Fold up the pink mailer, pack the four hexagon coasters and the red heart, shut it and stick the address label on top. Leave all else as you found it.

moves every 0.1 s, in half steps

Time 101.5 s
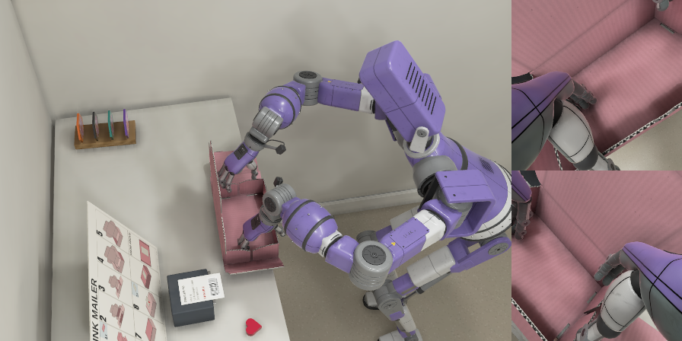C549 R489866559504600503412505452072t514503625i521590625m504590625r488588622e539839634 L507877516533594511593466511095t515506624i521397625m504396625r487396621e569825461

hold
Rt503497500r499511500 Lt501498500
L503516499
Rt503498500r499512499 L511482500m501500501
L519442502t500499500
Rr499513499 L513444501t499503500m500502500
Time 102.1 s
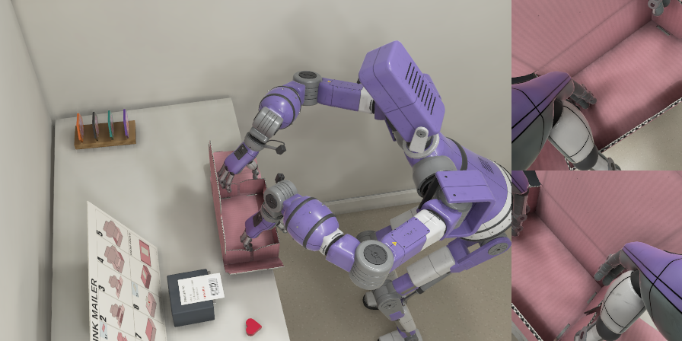C549 R489866559504600503412505452076t515500624i521590625m504590625r487589621e539839634 L509871516535593511593463510094t516505624i521397625m505395626r487396621e570823461

Rt503502500 Lt499504500
Rt503503501 L497500501
Rt502503501r500511500
Rt501504501 Lt500501500
hold
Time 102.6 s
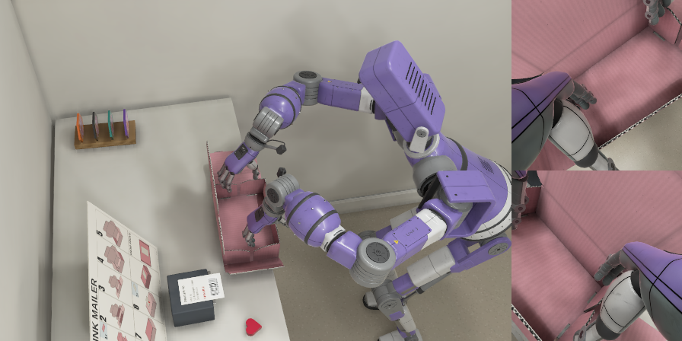C549 R489866559504600503412505452075t516500624i521590625m504590625r488591621e539839634 L510868516536592511592463510096t515509624i521397625m504397626r487396621e570822461

Rt501505500r499511500 L496500498t500496501i500503501r500502500
L503472493501502503500t500490501i500509501m500506500r500508500
R497524501501498494500t500506500 L510436487503508508500t500486501i500513501m500511500r500513500
Rr498507500e501502503 L509438474504516515500t500489500i500511500m500511500r500513500
L502462460506522520500t500491499i500509499m500511499r500513500
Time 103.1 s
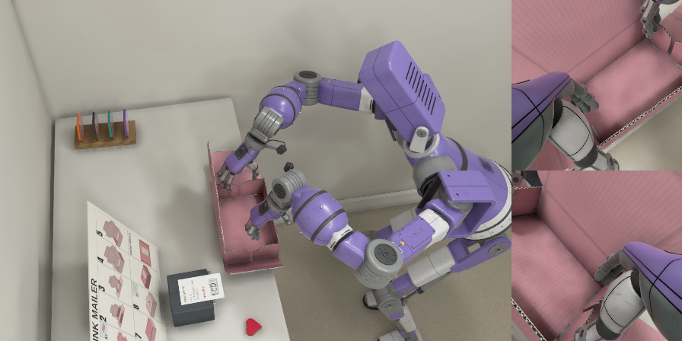C549 R489866559504600503413505452072t516503624i521590625m504590625r488594621e540838634 L512858513531594511595468504074t516497625i521409626m504406626r488408621e574819457

Rt500504501r499505500 L497480451509524524500t499490499i500509499m500511499r500513500
Rt500504501r499505501 L495486450511524524500t499487500i500510500m500512500r500512500e555514454
Rt500504501r499505501 L495488452509524524500t500488500i500512500m500512500r500512500
Rr499504501 L494488449509526526500t500489500i500512500m500512500r500511500
Rt499503500r500504501 L494488449509526526500t500491500i500507500m500511500r500505500
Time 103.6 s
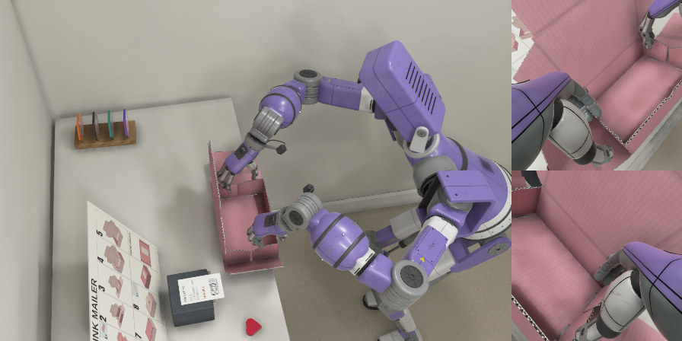C549 R489866559504600503412505452071t515505625i521590625m504590625r487593622e540838635 L511853500511598515597492479042t515481624i521425625m504423625r488427621e588823445

L495488452509524524500t500495499i500503499m500502499r500503500
Rr500505500 L495486452511524524500t500502500i500501500m499500500
Rr500505500 L494488449511524524500t500499500i500503500m500502500r500502500
Rt500502500 L495492450509524524500t501490498i500506499m500505500
L497496453509526526500t500500501i501500500m500500501
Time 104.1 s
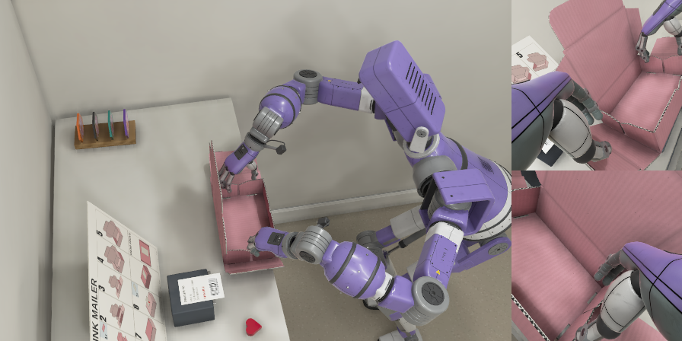C549 R489866559504600503412505452071t515504625i521590625m504590625r487592622e540838635 L509849487492597524589517457030t515475624i521431625m504430625r488430621e599829439

L498502454509526526500t500498500i500501500m500501500
Rt499501500r500504500 L498508454509524524500t501490498i500506499m500503499
L500514454509524526500t500501500i500500501m500502500
L501516457510526526500
Rt500501500 L501516457509526524500i500496501
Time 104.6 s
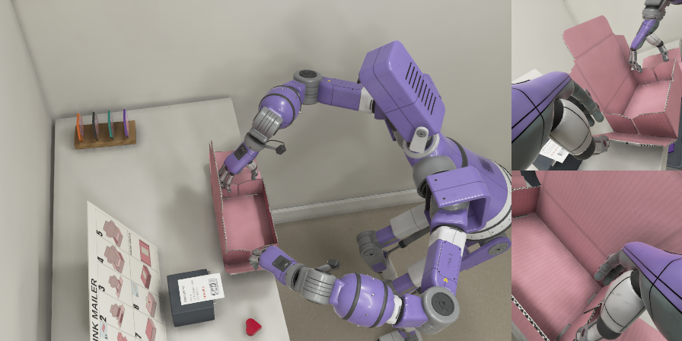C549 R489866559504600503412505452071t515504624i521590625m504590625r487592621e539838634 L509850475476590536569542441025t515472624i521433625m504432625r488431621e606836437

L500518454509526524500e499518502
Rr500503501 L499526458509526524500
L499536462508528523500
Rr500502501 L496554479504526515500
Rt501500500 L492568499502522505500
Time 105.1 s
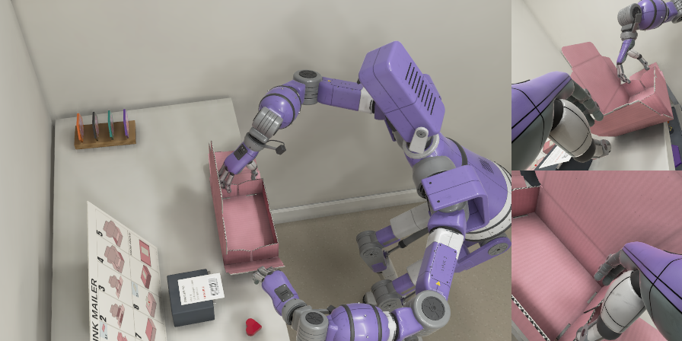C549 R489866559504600503412505452071t514504624i521590625m504590625r487592621e539838634 L509858465469581550543559431029t515475624i521431625m504431625r488431621e601843439

L488550528498516499500
Rt501499500r500501501 L487516551496508498500
L484488567494506498500e485492504
L482472571495510496500e474484509
Rt501500501 L480476576499514497500e465492515
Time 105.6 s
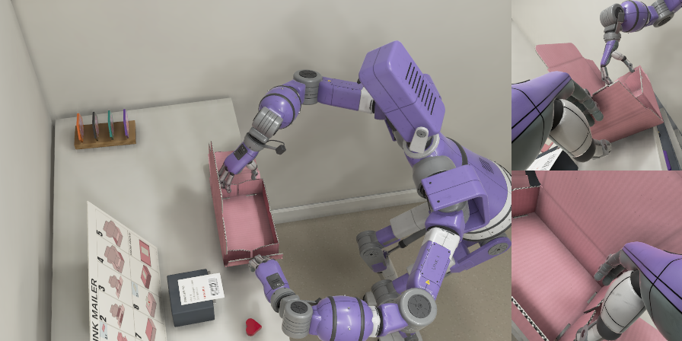C549 R489866559504600503413505452072t515503624i521590625m504590625r488592621e539838634 L506861479476583551535556425029t515475624i521431625m504431625r488431621e595844442

Rt501500501r500500501 L478490576502516501500e461502520
L479500574504516502500
L481508570506516502500
L483520560507518503500
Rr500500501 L485532546506518502500
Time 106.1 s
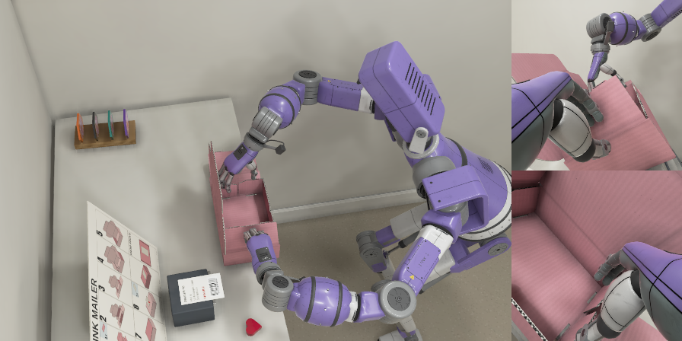C549 R489866559504600503413505452072t514503625i521590625m504590625r488592622e539838634 L502861499483580558522560423028t515475624i521433625m504431625r488431621e584847449

Rt502501500r500499501 L487540529500516500500
L491546516494514498500i500497501
L493550506494510498500
Rr500498501 L496552500498506499500
Rt502501500 L497552497503502499500
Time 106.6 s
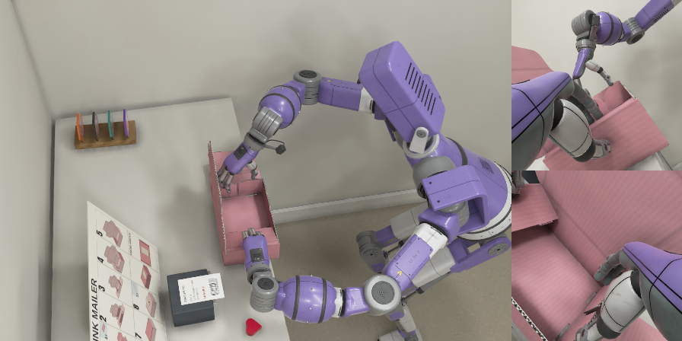C549 R489866559504600503413505452072t515503625i521590625m504590625r487593622e539838634 L501870503489580559513560421031t515475624i521429626m504429625r488431621e577851455

Rr500497501 L500552496505500498500
Rt502501500 L499546493i500503499m500503499
Rr500497501 L500536491503498499500i500504499m500504499
L499532493
Rt502502500r500496501 L498526495r500503500
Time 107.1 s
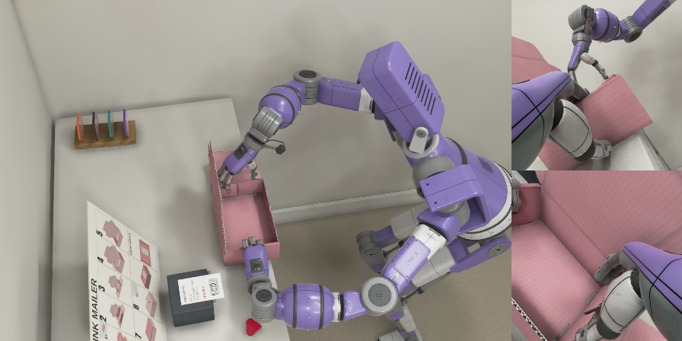C549 R489866559504600503413505452072t515503624i521590625m504590625r487592622e539838634 L501879503489577563513564424031t515475624i521429625m504430625r487429622e577856457

L499528493i500504499
L499534493i500506499
L499534493m500504499
Rr500495500 Li500509499r500504499
Rr500494500 Li500510500
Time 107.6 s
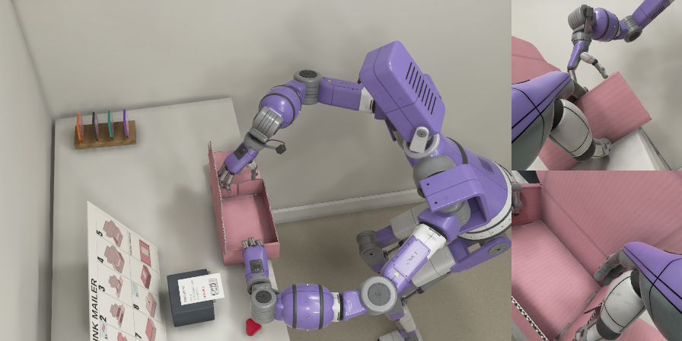C549 R489866559504600503413505451072t515503624i521590625m504590625r487593622e539838634 L500880503489577563512564424031t515474624i521427625m504430626r487429622e577857458

Lt500502501i500511500
Rr500493501 Li500505500m500504499
Lt500495499m500503499r500503499
Lt501489497i499508498m500504498
Rr501492501 L501530492494500498500t502479493i499514497m500508497r501504499
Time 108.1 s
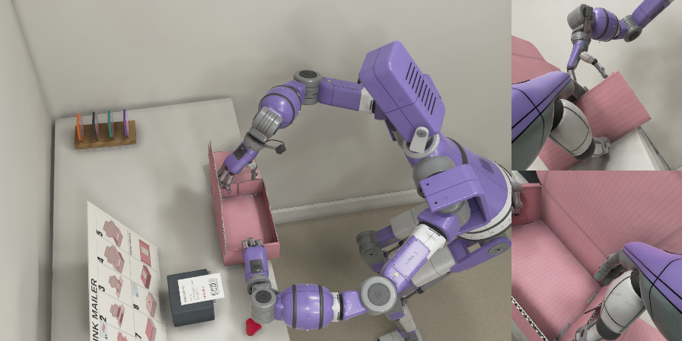C549 R489866559504600503413505451072t515503624i521590625m504590625r487593621e539838634 L501880503489577563512564424028t515470623i521425625m504429625r487428622e577857458

Rt501501500 L501528492493498497500t503470488i499521495m501511496r501506499
Rr501492501 L500526491491498496500
Rr501491501 L500524491491500496500m501512496
Rt500502501 L500524491491498496500
L500524489491498496500
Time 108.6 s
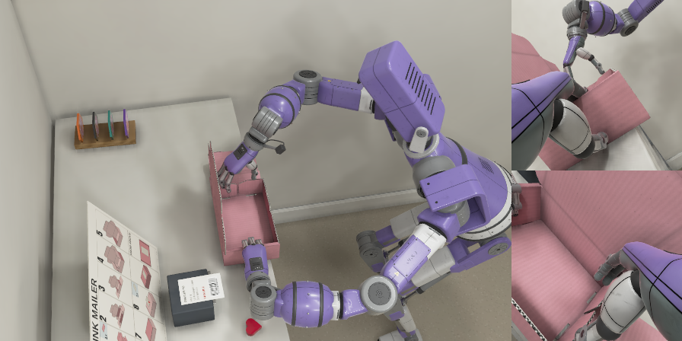C549 R489866559504600503413505451073t515503624i521590625m504590625r488591621e539838634 L501880502490581557513558420022t516465622i521428624m504429625r488428622e577855457

Rr500491502 L500524489488498497500r500506498
L500524489488498497500
L501522487489498495500
Rr500496501 L501522487489498495500
L501522487487498494500r501505499
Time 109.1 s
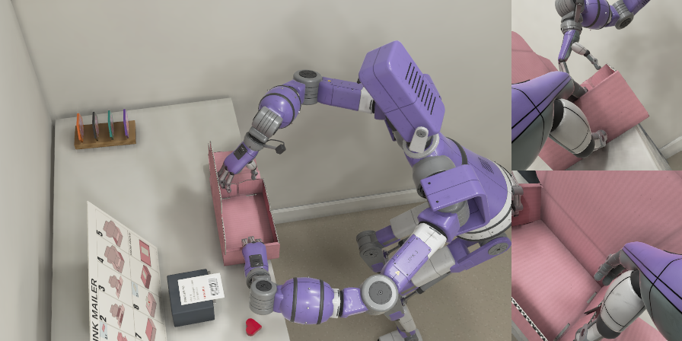C549 R489866559504600503413505451072t515503625i521590625m504590625r488588622e539838634 L501880502490586551513552415020t516462621i521427624m504428625r487427622e577853456

Rr500497500 L502522486485498494500
Rt501502500r500498500 L502522486485498494500
L502522486485498495500r500505499
Rr499499501 L503522484485498495500
Rr499499501 L501522483483498493500
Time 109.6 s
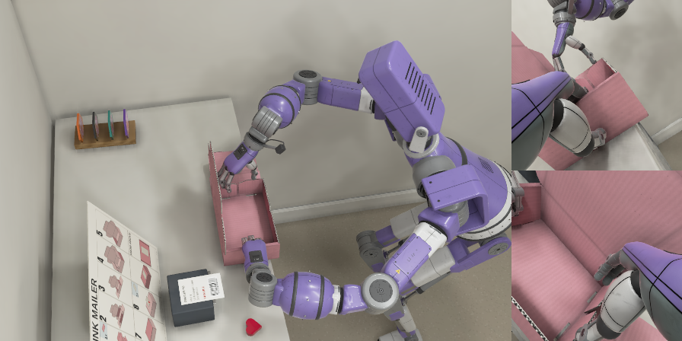C549 R489866559505600503413505451072t515504625i521590625m504590625r488589622e539838634 L501880501492590542514543411018t516459621i521426625m504426625r487426622e577850456

L501524483483498493500t503482491
Rr499500501 L501524483483498493500
Rt501501500 L503526484485498495500
L502526486485496495500t502483492
Rr499501501 L502528486485498494500
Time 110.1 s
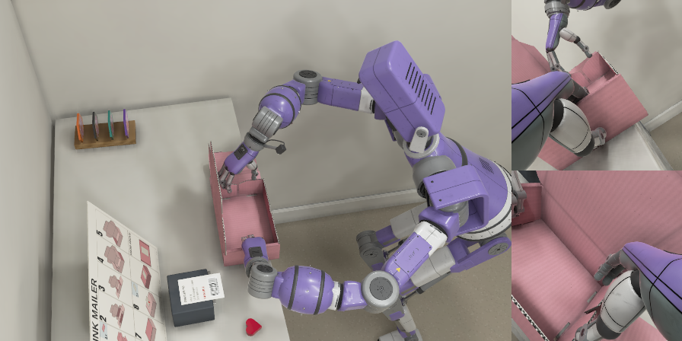C549 R489866559504600503413505451071t516504624i521590625m504590625r488589622e539838634 L501879501493594533515534407018t516459620i521426625m504427625r487426621e576848455

L500528485485498494500
Rr499502500 L500528485485498494500
hold
Rt499500500r498502500 L501530483492498494500
Rr498502501
Rr498503501
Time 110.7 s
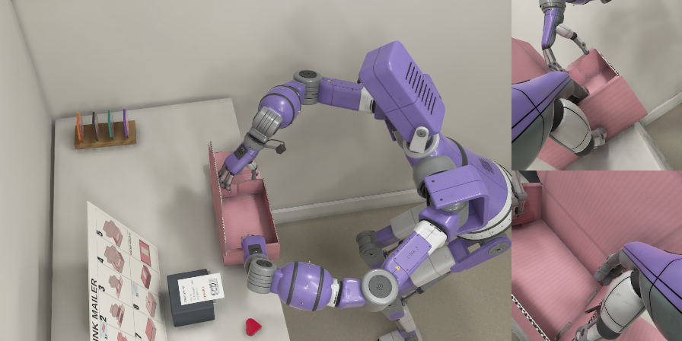C549 R489866559505600503413506451071t515504624i521590625m504590625r488589621e539838634 L501879501494596529515529406018t516459621i521427625m504427625r487427621e575846456

Rt500499500
L502530486t502485493i500517496m500512497r500504499
Rr499504501 L500524500500498496500t501494497i500507499m500505499r500502500
Rt500499500 L498516519505498498500t500501500i500499500m500500501r500499500
Rt500499500 L497516523493498495500m500498501r500498500e497494503
Rr499506501 L497516523473500493500i500497500m500497500
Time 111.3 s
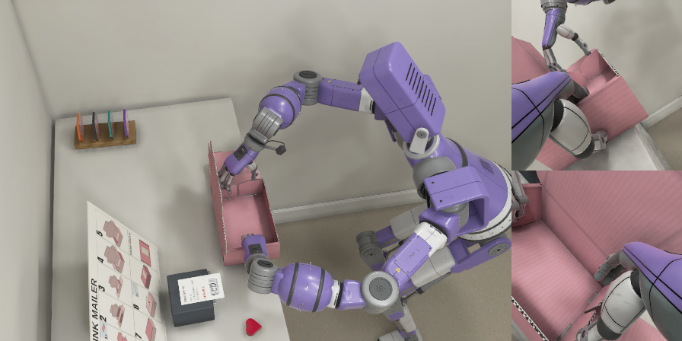C549 R489866558504600503413505452072t514503624i521590625m504590625r487588622e539838634 L501880503495596529516529406023t515465622i521427625m504427625r487427621e575846456

L497512518462500492500t501496499r500500501
Rr499507500 L495514515462500492500r500502500
Rt502500500r500507500 L495514511475500493500t501503501m500501500r500503500
Lt501497500i500502500m500502500r500503500
Rr500507500 L498510504498500499500t501490498i500505500m500503500r500501500
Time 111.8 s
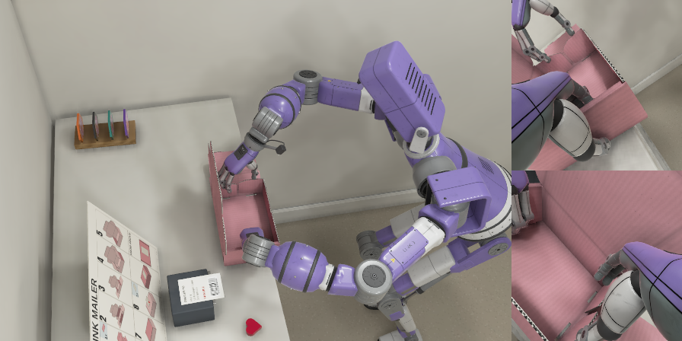C549 R489866559504600503413505452073t514503624i521590625m504590625r487589621e539838634 L501881505499600504517504402033t515473624i521425624m504426625r487428621e571841459

Rt502501501r500508500 Lt502481495i500509500m500504500
Li500507499m500502500r500501500
Rt503501501 Lt501487496i500504499m500503499r500502500
Rr499509500 L497506503t501486496i500503499
L495504502t503475491i499510498m500505498r501504499
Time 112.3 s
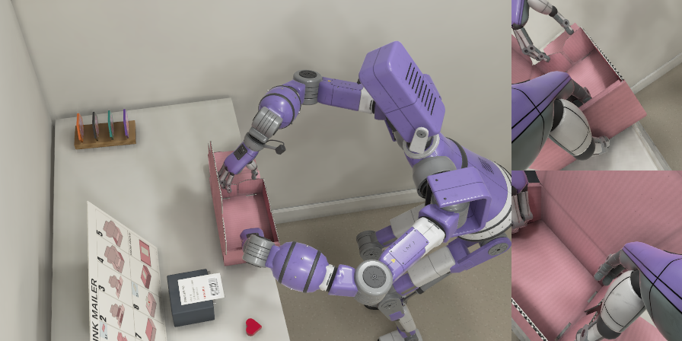C549 R489866559505600503413506452072t514503625i521590625m504590625r488589621e539838634 L501882505499600504517504402026t515470623i521429624m504429624r487430621e571841459

L494504499t503469487i499514497m500507498r501505499
Rt503501500r499509500
L496504500t503469486i500515496m500508498
Rr499510500
Rt503501500 L498504499t503471487r500504499
